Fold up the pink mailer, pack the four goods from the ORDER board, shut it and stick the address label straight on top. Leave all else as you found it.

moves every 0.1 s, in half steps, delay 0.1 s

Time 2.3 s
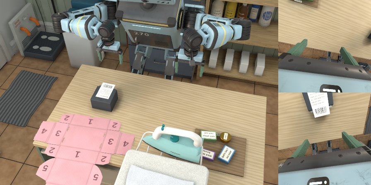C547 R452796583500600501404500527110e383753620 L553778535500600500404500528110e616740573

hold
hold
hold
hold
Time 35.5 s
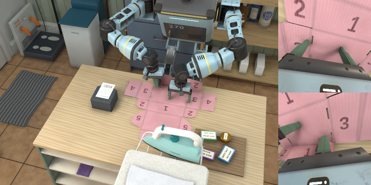C547 R514838572518598495406519528000e445772624 L545844550500600500404500528100e616767567

R434496443504498511500
R420500450503500512500
R406504457503502512500
R397506461505500513500
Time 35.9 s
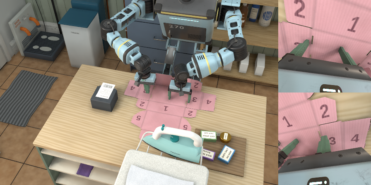C547 R499838560510600497404510527000e447771623 L545844550500600500404500528100e616767567

R400508463505500513500
R430520470502500510500
R461532480501500507500
R485534489
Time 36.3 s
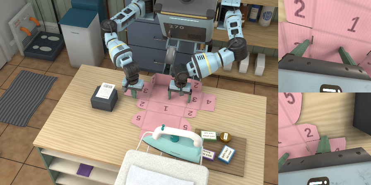C547 R481841553502600500404502528000e447771623 L545844550500600500404500528100e616767567

R501526494
R510514493e508498493
R517504492 Le496504500
R522502490
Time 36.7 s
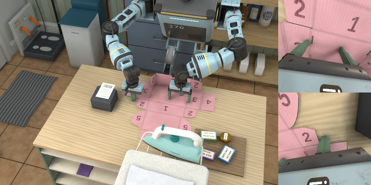C547 R481845552500600500404500528000e449773621 L545844550500600500404500528100e616767567

R519502491
hold
R506500496500500500500
hold
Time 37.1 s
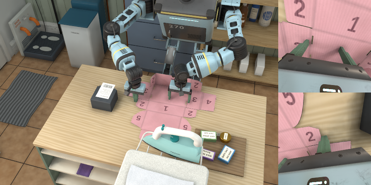C547 R484845552500600500404500528000e451773620 L545844550500600500404500528100e616766567

hold
R502504496
R499506497
R503506497
R509504495
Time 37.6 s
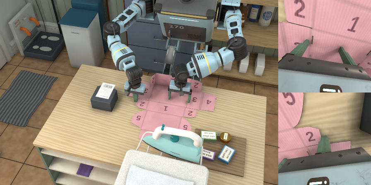C547 R484845552500600500404500528000e451773620 L545844550500600500404500528100e616766567

R511504494
hold
hold
R509500495
R509496495
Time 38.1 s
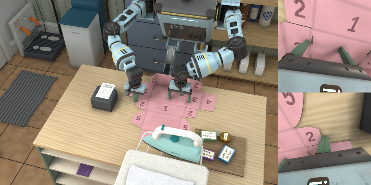C547 R484845552499600500404499528000e451772619 L545844550500600500404500528100e616766567

R509490495497498492500
R511486494496498485500
R514486493492500474500
R514486493490500465500
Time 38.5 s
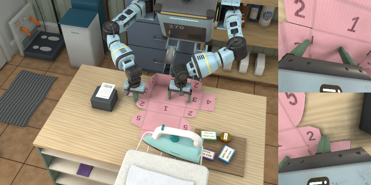C547 R484843551503600499404503528000e450772620 L545844550500600500404500528100e616766567

R519484493489500462500
R523482493489500462500
R528482491489498462500
R532486488488498464500
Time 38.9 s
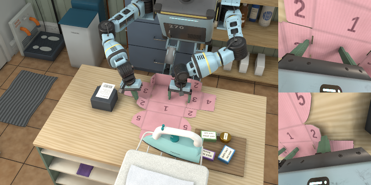C547 R486839551528596492408529527000e443775627 L545844550500600500404500528100e616766567

R536490488490500469500
R527488488494500480500
R533490486499500493500
R542494484501500507500
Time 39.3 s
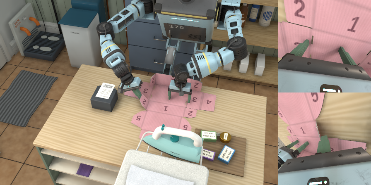C547 R492836549547587487416549524000e441780630 L545844550500600500404500528099e616766567

R545498483506500520500
R544502485508500526500
R540510485509500528500
R535516485509500528500
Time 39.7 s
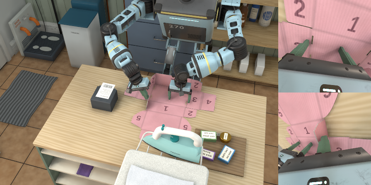C547 R502835546537592489411538525000e448776622 L545844550500600500404500528099e616766567

R528522487508502526500
R523526489506500520500
R514518493504500511500
R504508495
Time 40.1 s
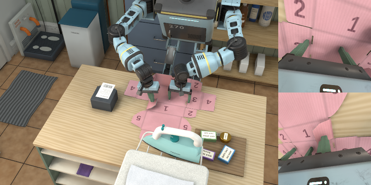C547 R508839544518598495406519527000e459774614 L545844550500600500404500528099e616766567

R499504497500500500500
hold
R497498501
R487480514500500496500e474482514
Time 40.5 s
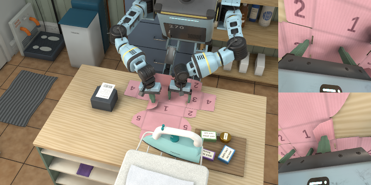C547 R509839544517598495405518527000e461774613 L545844550500600500404500528099e616766567

R478460534
R477464555
R477478569503500503500
R457498568503500508500
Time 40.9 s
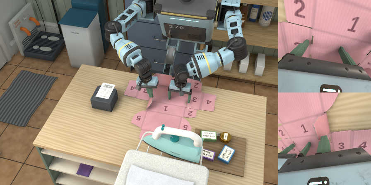C547 R505833551519598494406519527000e452769619 L545844550500600500404500528099e616766567

R432510561504500511500
R417518556504500511500
R415518551505500509500
R411518545505500509500e457494555
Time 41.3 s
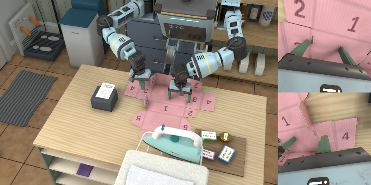C547 R492833566512599496405512527000e440768630 L545844550500600500404500528099e616766567

R409520540504500511500
R406518536504500511500
R410522533506500511500
R440530521
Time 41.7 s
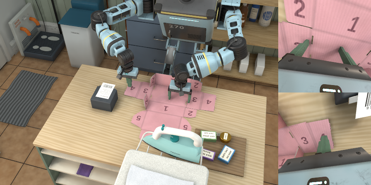C547 R472837575504600498404505528000e431767642 L545844550500600500404500528099e616766567

R472536507503500503500
R491534500501500503500
R503526497
R511512494
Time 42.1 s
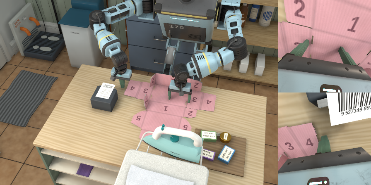C547 R464844578500600500404500527000e429770645 L545844550500600500404500528099e616766567

R518504490
R520502490
R518502490
R511502494
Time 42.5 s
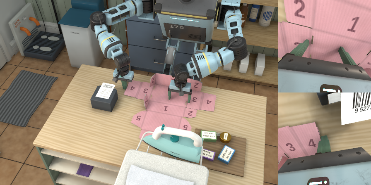C547 R467845577500600500404500528000e430771643 L545844550500600500404500528099e616766567

hold
hold
R506504496
R502506496e501496498
